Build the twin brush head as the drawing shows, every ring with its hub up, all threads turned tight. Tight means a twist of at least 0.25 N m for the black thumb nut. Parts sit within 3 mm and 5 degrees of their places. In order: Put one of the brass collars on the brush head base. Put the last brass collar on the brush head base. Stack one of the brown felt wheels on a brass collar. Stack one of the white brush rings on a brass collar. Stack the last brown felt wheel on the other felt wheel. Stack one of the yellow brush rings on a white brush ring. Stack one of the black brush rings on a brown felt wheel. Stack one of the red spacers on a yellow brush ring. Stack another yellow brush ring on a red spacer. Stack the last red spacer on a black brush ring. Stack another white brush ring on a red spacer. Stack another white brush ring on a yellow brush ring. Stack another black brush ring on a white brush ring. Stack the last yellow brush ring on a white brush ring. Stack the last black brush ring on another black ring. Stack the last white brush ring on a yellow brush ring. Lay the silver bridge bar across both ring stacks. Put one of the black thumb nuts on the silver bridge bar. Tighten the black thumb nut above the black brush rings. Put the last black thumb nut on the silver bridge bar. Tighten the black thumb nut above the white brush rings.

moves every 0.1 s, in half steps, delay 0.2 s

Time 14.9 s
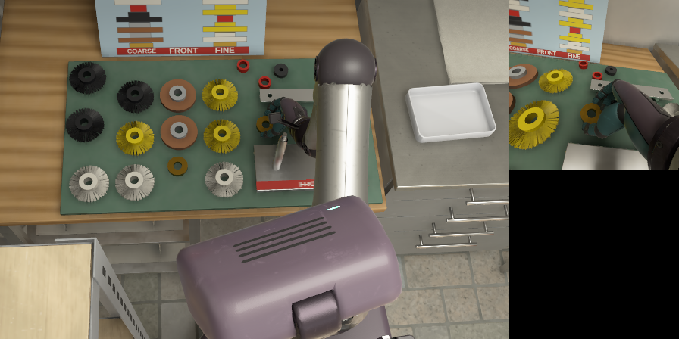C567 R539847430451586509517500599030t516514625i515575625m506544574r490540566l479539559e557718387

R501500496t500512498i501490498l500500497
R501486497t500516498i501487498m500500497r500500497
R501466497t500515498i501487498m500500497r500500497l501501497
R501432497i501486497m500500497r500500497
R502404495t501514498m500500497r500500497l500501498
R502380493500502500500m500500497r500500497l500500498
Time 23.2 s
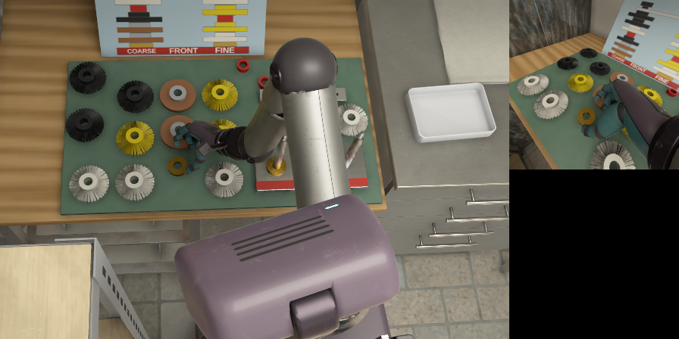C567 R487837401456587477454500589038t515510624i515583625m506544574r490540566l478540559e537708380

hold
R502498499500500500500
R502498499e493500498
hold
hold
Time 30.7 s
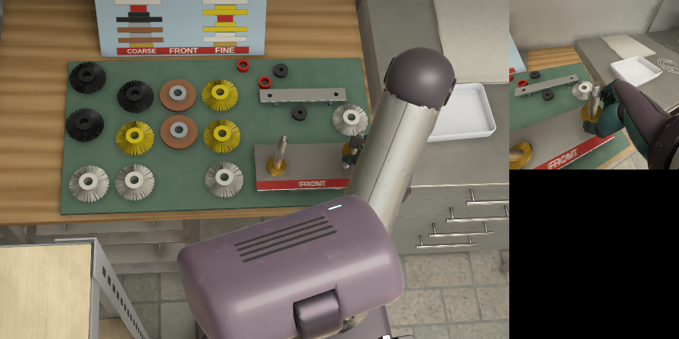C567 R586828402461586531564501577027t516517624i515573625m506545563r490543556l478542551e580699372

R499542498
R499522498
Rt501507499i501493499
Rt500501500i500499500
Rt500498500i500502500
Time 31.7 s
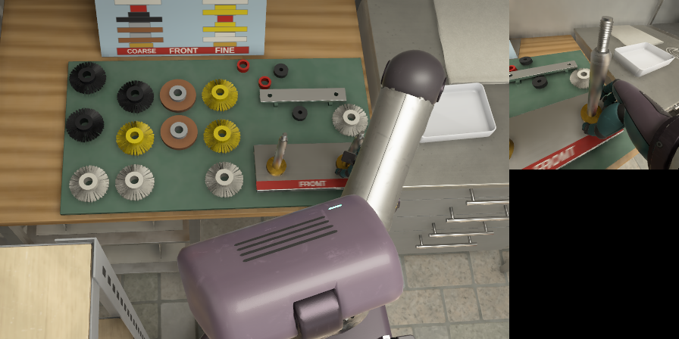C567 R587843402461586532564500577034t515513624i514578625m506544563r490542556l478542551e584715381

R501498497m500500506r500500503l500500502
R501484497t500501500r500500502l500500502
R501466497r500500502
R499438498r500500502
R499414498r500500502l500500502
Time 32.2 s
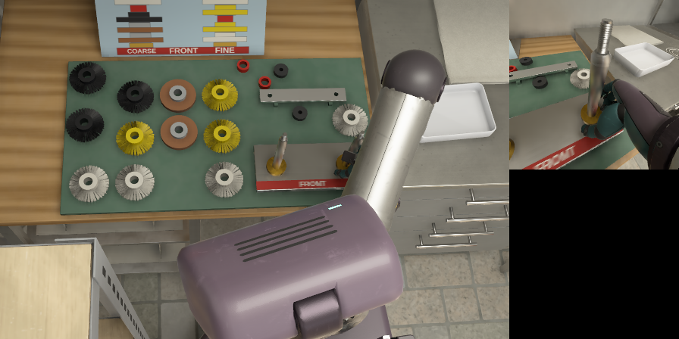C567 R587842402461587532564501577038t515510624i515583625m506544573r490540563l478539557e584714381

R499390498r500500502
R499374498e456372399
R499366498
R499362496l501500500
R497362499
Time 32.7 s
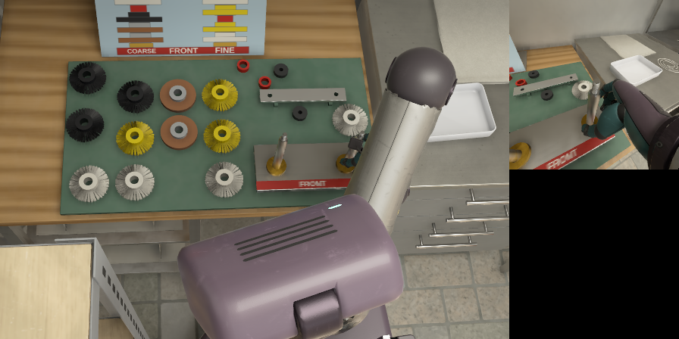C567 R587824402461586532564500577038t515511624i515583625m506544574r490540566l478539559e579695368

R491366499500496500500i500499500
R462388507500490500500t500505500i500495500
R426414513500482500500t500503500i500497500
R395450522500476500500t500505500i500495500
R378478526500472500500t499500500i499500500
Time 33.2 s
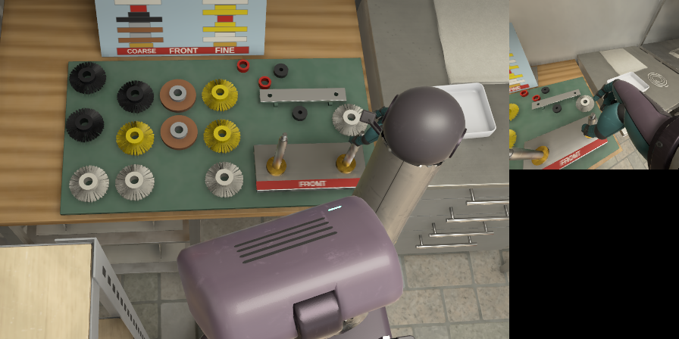C567 R584796402460586531562500578036t515512624i515581625m506544574r490540566l479539559e568672337

R372502527500472500500i500501500
R370514528500470500500
R370522528500470500500t500499500
R369524526500470500500
R369526526500472500500
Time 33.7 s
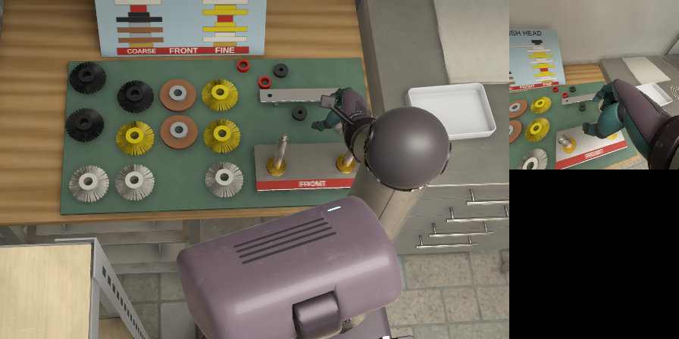C567 R560791407456587523547500588033t515514625i515580625m506544574r490540566l479539559e561670331

R369526526503472501500
R369526526503472501500
R369528526501470502500e449528556
R371532526500470500500e448532556
R373538525500472500500
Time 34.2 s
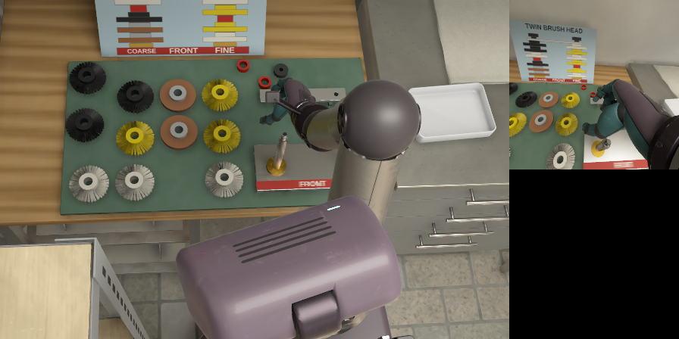C567 R531796413452587513527500596033t515514625i515580625m506544574r490540566l479539559e554673343

R378546526500474500500
R383556524501474502500
R391570521501476502500
R403582519503478501500
R420590515502482499500
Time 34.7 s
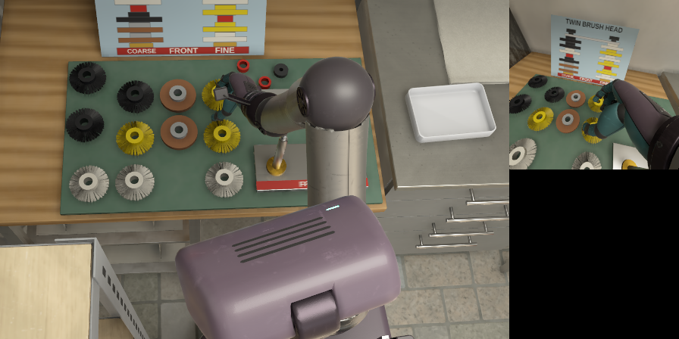C567 R502807420450587502504500600033t515514625i515580625m506544574r490540566l479539559e541685359

R440594510502486499500
R460594506500492500500
R476590504501494502500e456578549
R488572502e466564537
R496552499e475546526
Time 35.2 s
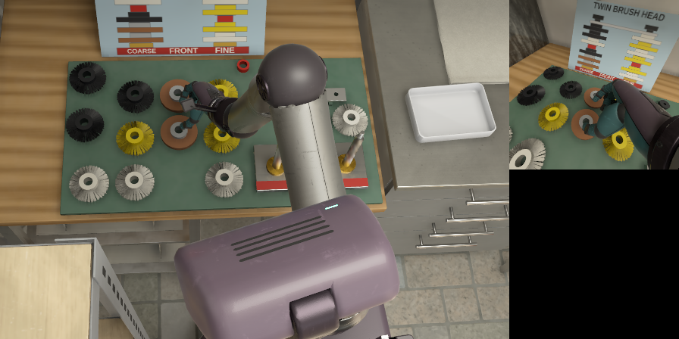C567 R487824422450587496493500600033t515514625i515580625m506544574r490540566l479539559e531698371

R499528498e488526513
R501514497e494514506
Re497506503
hold
hold
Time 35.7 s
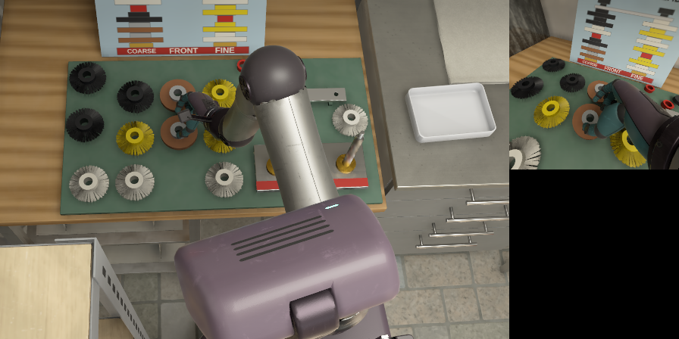C567 R485835423450586496492500600033t515514625i515580625m506544574r490540566l479539559e526708376

hold
hold
R504508499
R503520497
R503534497
R501542497
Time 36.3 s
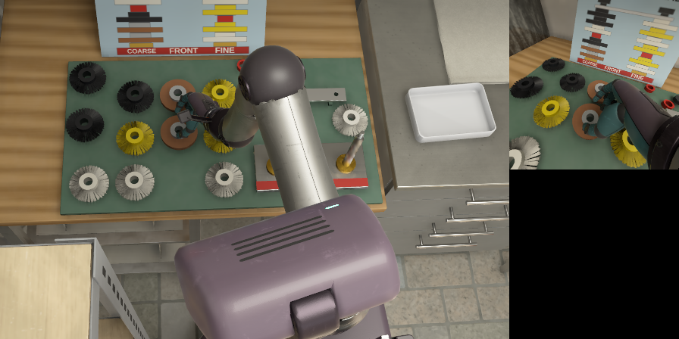C567 R485836423450586496492500600033t515514625i515580625m506544574r490540566l479539559e526708376

R501540497
R501530497
R501518497
hold
hold
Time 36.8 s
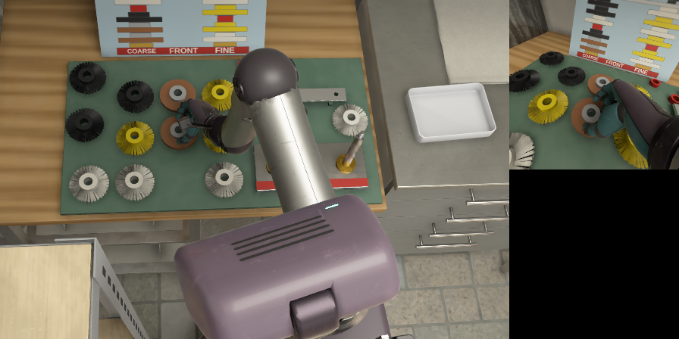C567 R485844423450586496492500600033t515514625i515580625m506544574r490540566l479539559e524715380

hold
Rt499512500i499488500
hold
Rt499512500i500489500
Rt499500500i500498500
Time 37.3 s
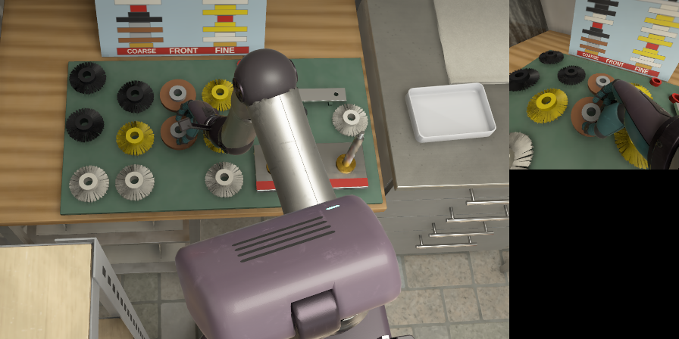C567 R485844423450586496492500600027t516518625i515575626m506544574r490540566l479539559e524716380

Rt499507498i501492498m500500499r500500499l500500499
Rt500513497i502486497m500500497r500500497l500500497
R503502497499500498500t500519495i502482495
Rt500518496i502483496m500500497r500500497l501500497
R503494497t500518496i502482496m500500497r500500497
R503478497m500500497l501501498
R505450496m500500497r500500497l500500498
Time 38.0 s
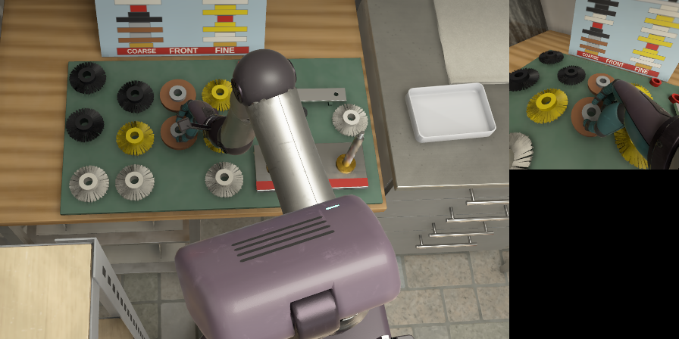C567 R485844423450587496492500600022t516521624i515571625m507544570r490540562l479539556e524716380

R507420495500502500500t501513498i502487497m500500497l500500498
R516394492t501508499i501492498m500500497r500501497l500500498
R526376489500506500500m500500497l500501498
R539368484501508502500m500501498
R552370478501512502500t501510498i501491498r499501499l500501499e553394414
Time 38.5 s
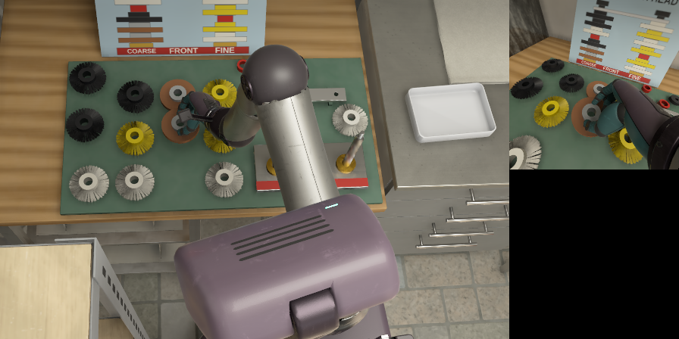C567 R487831422451587496493500600022t515520625i515571625m507544565r490540558l479540553e527706375

R566378471500516500500t502512498i502489498m500501499l500501499
R581390465500520500500t502513497i502487497r500501499
R596402460498522501500t502515497i502486497r500502499
R608416456498526501500t501517496i502484496
R616430451500528500500t501518496i502482495
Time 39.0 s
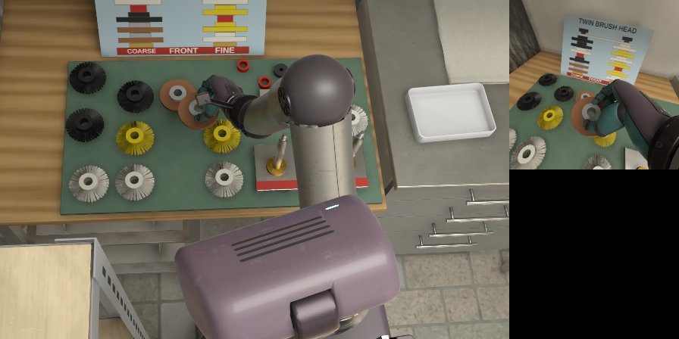C567 R499805417450587502504499600022t516521624i515571625m507545563r490542557l478542551e538683356

R620440450500530500500
R624448449500530500500
R626456448500530500500
R622468449500530500500
R611486453500526500500
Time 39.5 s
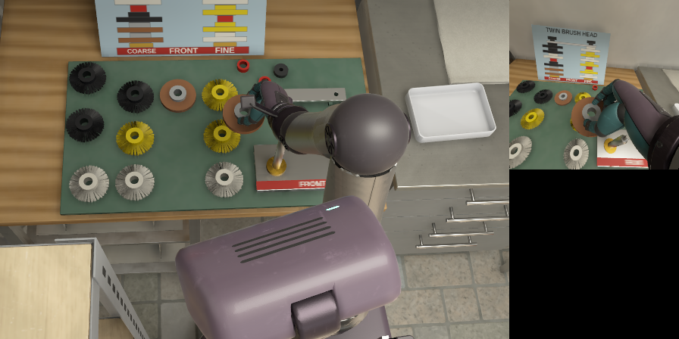C567 R524791407452587513525500597022t516521624i514570625m507545563r490543556l478542551e550671335

R586506462498522501500
R555520477
R528522488t502516497i503484497
R511516496499502498500t501510498i502489498m500500499
R506508498t501508499i501492499
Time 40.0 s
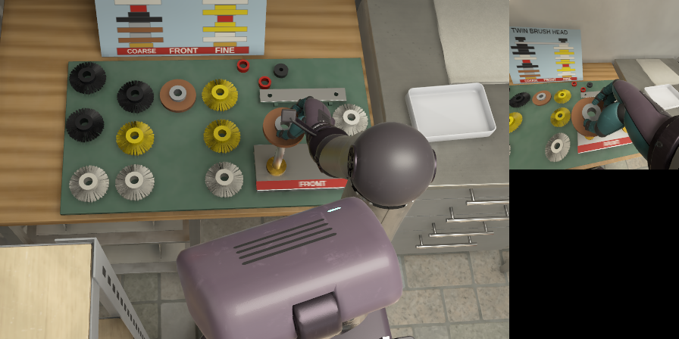C567 R543790400454586520540500592022t516521624i514570625m507545563r490543556l478542551e555668324

Rm500500501
R501500497m500500501
hold
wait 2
R502514499
R502528499
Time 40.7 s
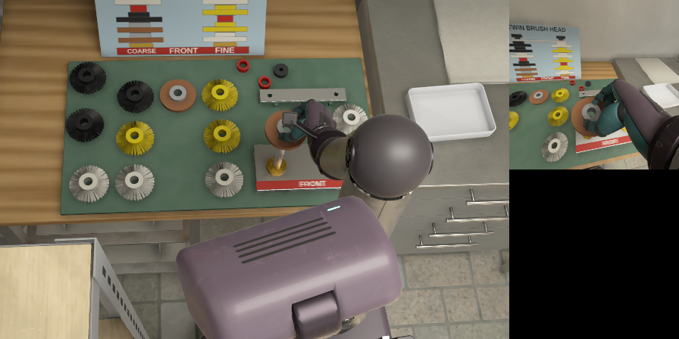C567 R544792399455587520541500591023t516521624i514571626m507545563r490543556l478542551e555668327

R502544499
R502552499
R502558499
R502564499e480546600
R501578497e477564618
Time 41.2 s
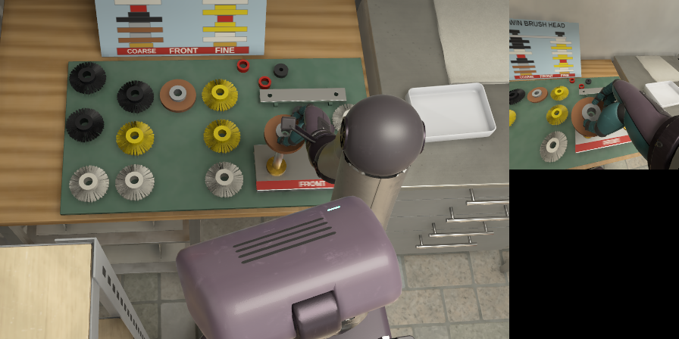C567 R544798399455587520540500591023t516521624i514571626m507545563r490543556l478542551e554671337

R501594497
R501610497
R501620497
R501616497
R501602497
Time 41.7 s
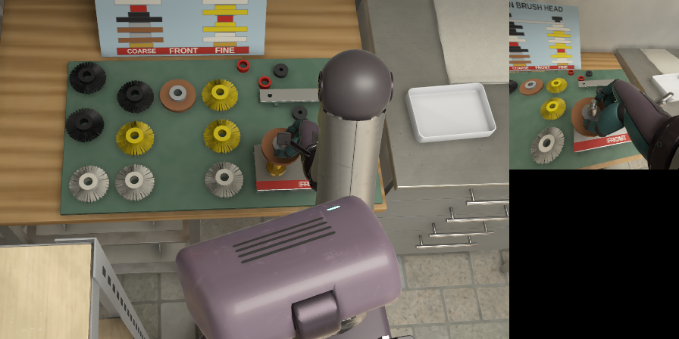C567 R544816400455587520540500591023t516521624i514571626m507545563r490543556l478542551e551685362

R501574496
R501550497
R501528497
R501514497t501506499i501493499
Rt500502500i500498500
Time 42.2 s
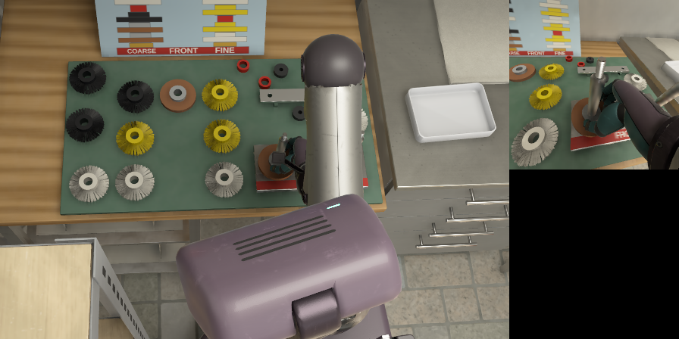C567 R544836400455587520540500591023t516521625i514571626m507545563r490543556l478542551e549708382

Rt500499500i500501500
R502498499t500497500i500503500
Rt500495500i500505500
Rt500493500i501508500m500499505r500499502l500499501
R501498497t500496500m500498507r500498506l501498505
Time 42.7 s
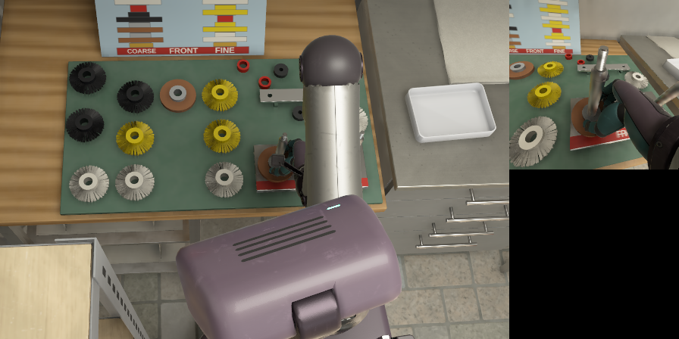C567 R544837399455587520541500591026t516519625i514573626m507545563r490543556l478542551e549710383

Ri501503500m500499507r500499504l500499504
Rm500500506l500499503
R501490497r500500502l500500502
R501476497
R502450499r500500502l501500502
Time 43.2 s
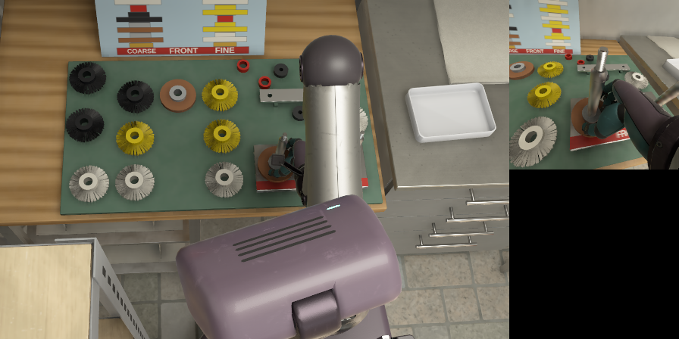C567 R544837400455587520541500591034t515513625i515581626m507543572r490541561l478540555e549710383

R502422499r500500502e499412435
R502396499r500500502l500500502
R501376497r500500502
R501364496
R501358497r500499501
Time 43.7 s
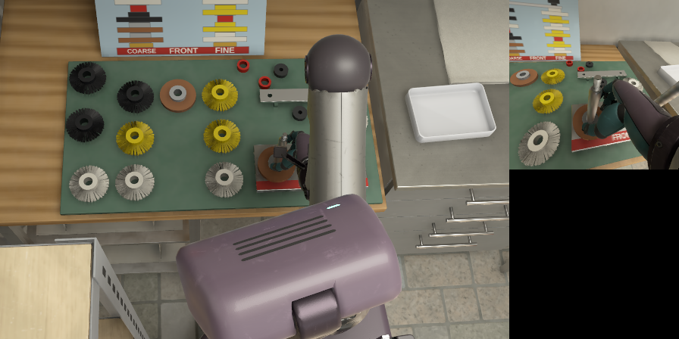C567 R544826400455587520541500591034t515513625i515580626m507544574r490541564l479540558e550696374

R513368506500502500500r500499501l501499501
R533386520
R561426540500504500500
R588474558500506500500
R603518570500508500500
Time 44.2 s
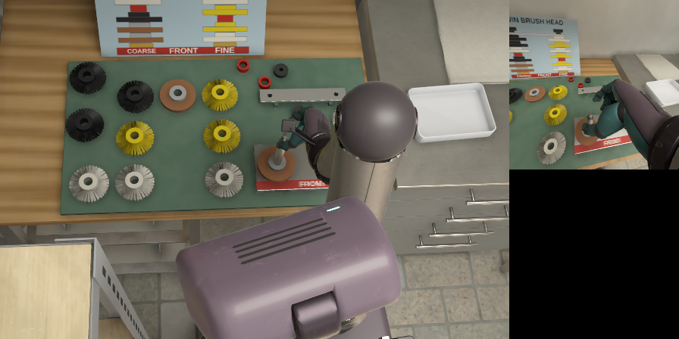C567 R545798401455587520541500591034t516513625i515580626m507544574r490540566l479539560e555672338

R606546573500508500500
R605560571500508500500
R602566568502508499500e551562605
R599572567503508501500e552570602
R596578564e552578596
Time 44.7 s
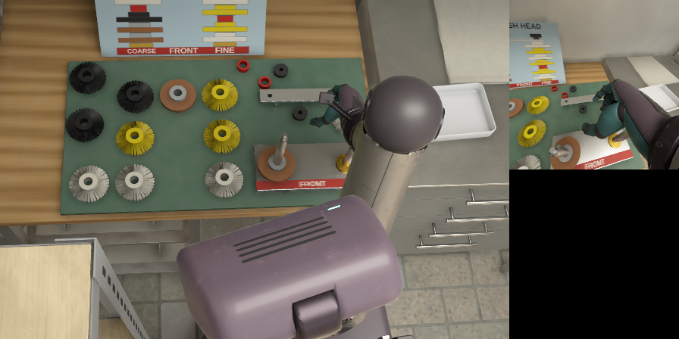C567 R565800415456587522546500589034t516513625i515580626m507544574r490540566l479539560e564676346

R590588558500506500500e553586592
R582596552500506500500
R566598543502506499500
R549598532
R530584519502504499500
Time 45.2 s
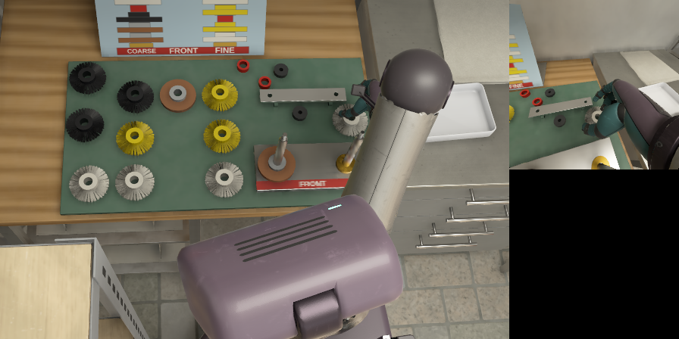C567 R585817429456586524549501587034t516513625i515580626m507544574r490540566l479539560e576692367

R516564509
R508540504
R502520499
R501508497
R499502498
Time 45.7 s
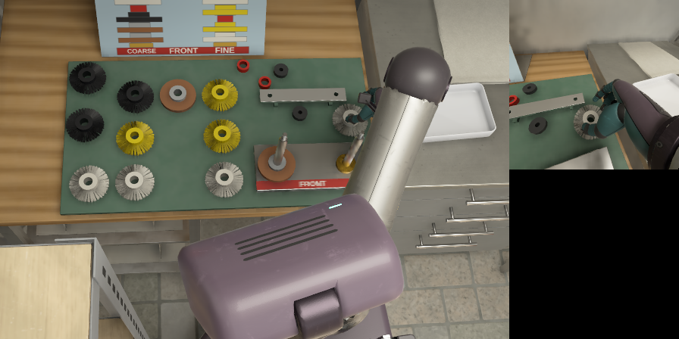C567 R592834433456586526551500586034t516513625i515580626m507544574r490540566l479539560e582708377

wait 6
R499498496
hold
hold
R499498498
hold
hold
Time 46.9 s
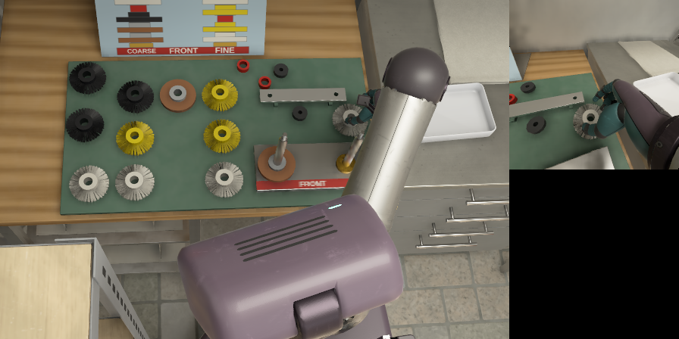C567 R592835433457586526552500586034t516513625i515580626m507544574r490540566l479539560e582709378

R499510498
R499522498
R499536498499500498500
R500542500
R499540498
R501532497
R501518497
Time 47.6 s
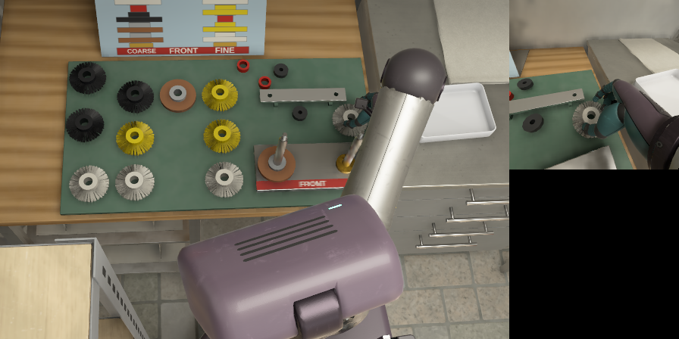C567 R592840433457587526552500586034t516513625i515580626m507544574r490540566l479539560e583713380

hold
R499502498t499501500
Ri499500499
hold
Ri499499499
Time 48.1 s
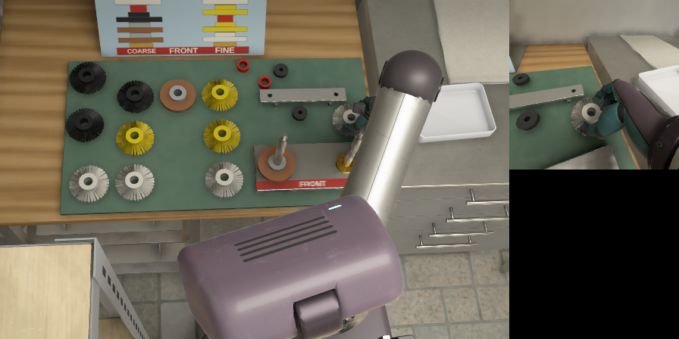C567 R592844433457587526552500586034t516513625i516580626m507544574r490540566l479539560e583717382

hold
Rt499512499i500488500
Rt499512500
Rt499512500i501489501
Rt499502500i500499500
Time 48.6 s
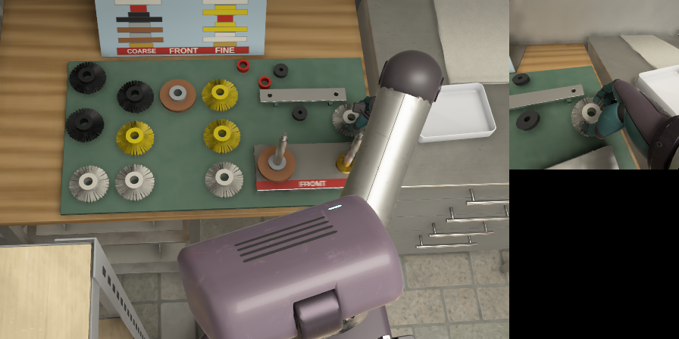C567 R592844433457587526552500586031t516515625i515577625m507544574r490540566l479539560e583717382

Rt499508498i501493498m500500498r500500498l500501498
Rt500515496i502487496m500500497r500500497l501500497
R499494496t500516496i502486496m500500497r500500497l501500497
R499480496t500518496i502484496m500500497r500500497l501500497
R499454498t500515497i501486497m500500497r500500497
R499426496t500509499i500491499m500500497r500500497l500500498e487436469
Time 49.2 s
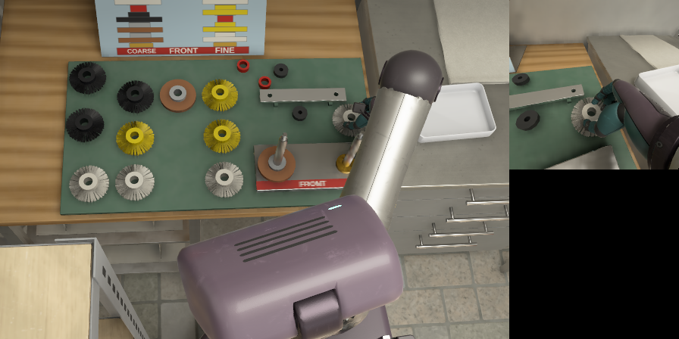C567 R592844433457587526552500586022t516521624i516570625m507544571r490540563l479539557e583717382

R500400494t500507499i500493499m500500497r500500497l500500498e484416453
R499382490m500500497l500500498e480400435
R497370486m500500497r500501498l500501498
R496366482500502500500t501509498i502492498
R495366474500504500500t501511498i502490498m500501498r500501498l500501499
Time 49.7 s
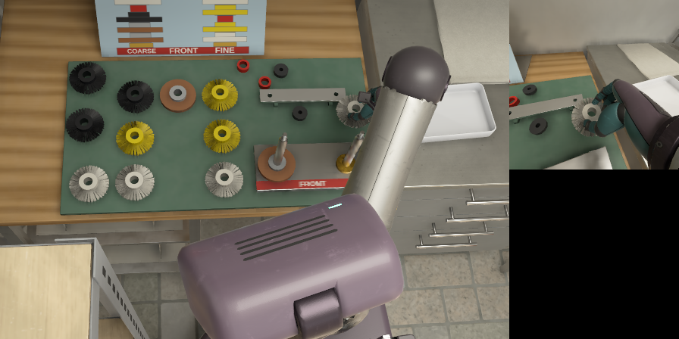C567 R592829433458587526552500586022t516521624i514571625m507544566r490540559l479539554e581703375

R493368467t501512498i502488498l500501499
R490372453500506500500t501514497i502486497r499501499
R488382436500508500500t501516497i502485496l500501499
R483400415501510502500t501517496i502483495r499501499
R480426395501514502500i502484496r500501499
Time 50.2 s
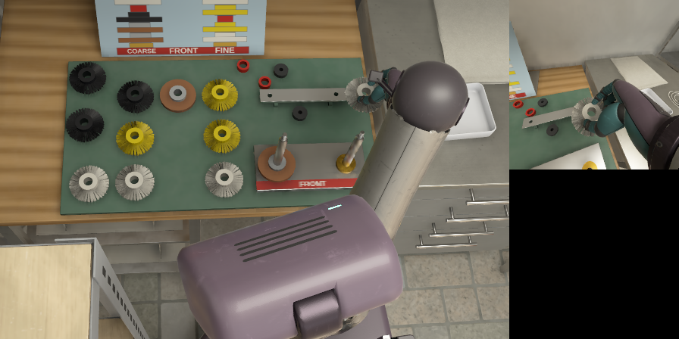C567 R591801427459587527554499584022t516521624i515571625m507545563r490541557l478541552e576681353

R478458389498514501500r500501499
R481494396498514501500
R485518420498510501500
R490532453
R497528480t501512498i501489498m500500499r500501500
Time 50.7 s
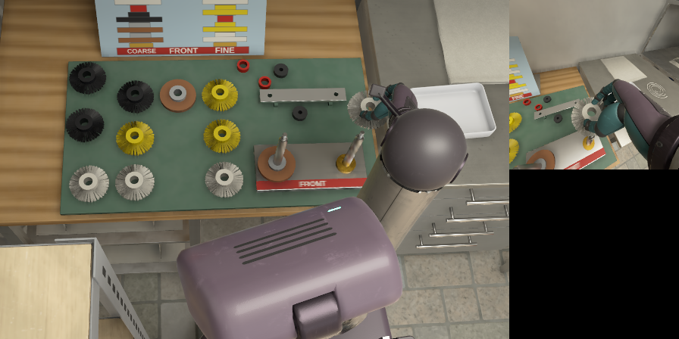C567 R587787407461587531562499578022t516521624i516570625m507545563r490542556l478542551e566670329

R500520494t501507499i500493499
hold
Rm500500501
hold
hold
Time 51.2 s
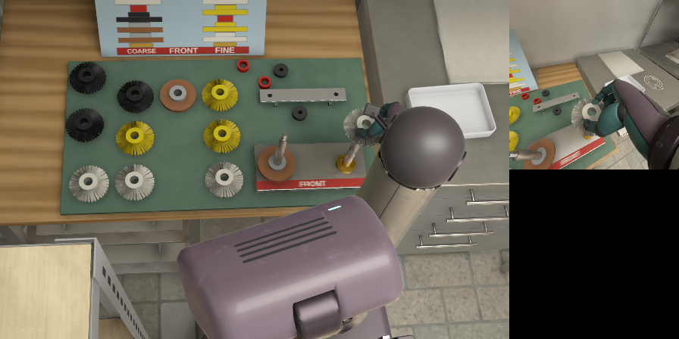C567 R586792402462587532564500577023t516521624i515571625m507545562r490543556l478542551e566670331

R501514497
R501528496
R501544496
R501552497
R501560497
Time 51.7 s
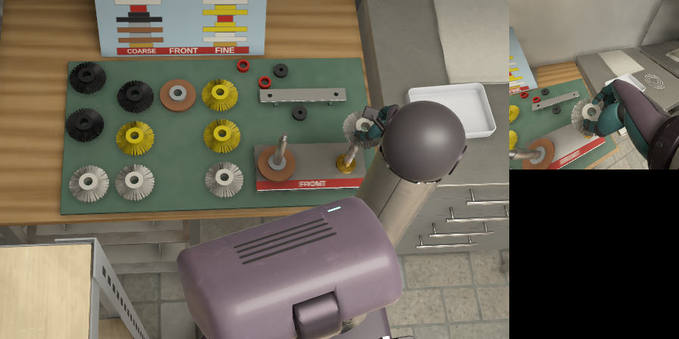C567 R586795401462587532564500577023t516521624i515571625m507545563r490543556l478542551e567671333

R501564497
R501578497
R499594498t500509498i501491498e528578617
R499610498t500508499i501492499
R499620498t500509499i501491498
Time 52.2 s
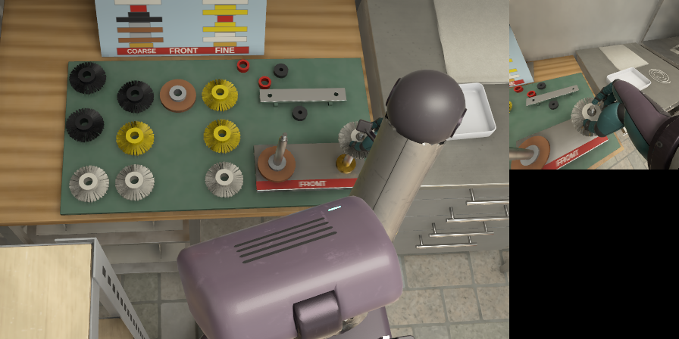C567 R586809401462587532564500577023t516521624i515571625m507545563r490543556l478542551e573679349

R501616497t501511498i502489497
R501602496t500509498i501491498m500500499
R501576496
R501552496t500508499i501493499
R499528498
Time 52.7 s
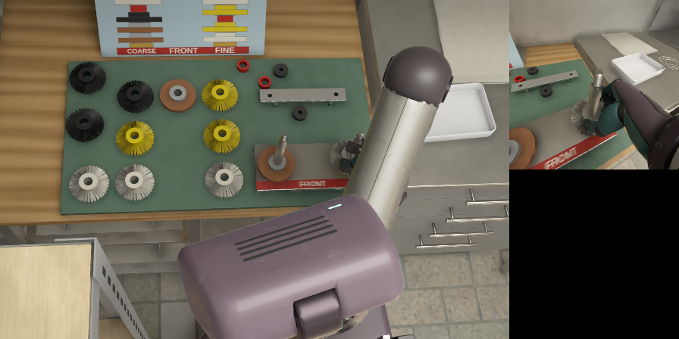C567 R586832401461587531564500577022t516521624i515570625m507545563r490543556l478542551e580701373

R499514498t500506499i501494499m500500501
R499504498t500502500i500498500m500500501
Rt500499500i500501500m500500499
R499496498t500497500i500503500m500500499
Rt500495500i500505500
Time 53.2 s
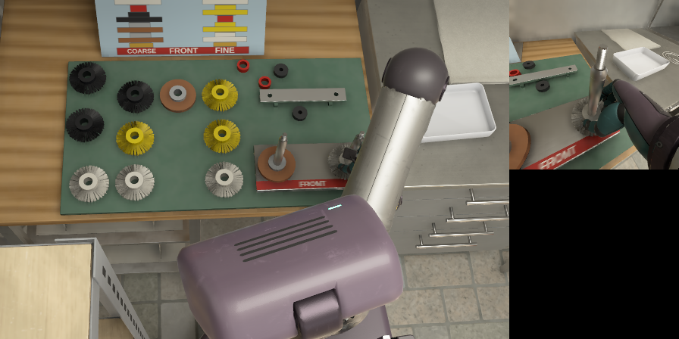C567 R586838401462587532564500577023t516520625i515572626m507545563r490543556l478542551e582709378

Rt500493500i500507500m500499505r500498503l500498504
Rt499496500m500498507r500499503l500499503
Rm500498508r500498506l501498506
Rm499500506r500499504l501499504
R501490497m499501505l500500503
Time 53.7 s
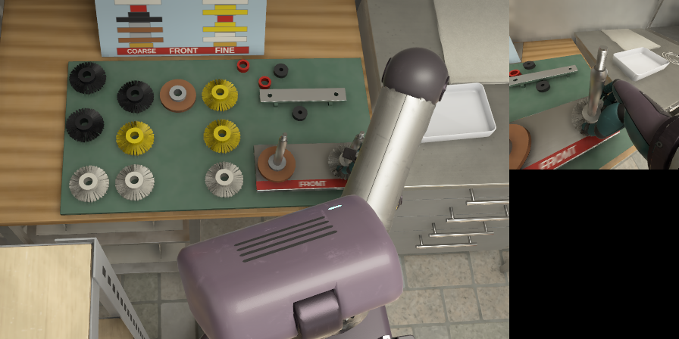C567 R586837401462587532564500577033t516514625i515579625m507543568r490542559l478540554e582709378

R501476497m500501503r500500502l500500502
R501448497r500500502
R499420498r500500502
R499394498r500500502l501500501
R499374498
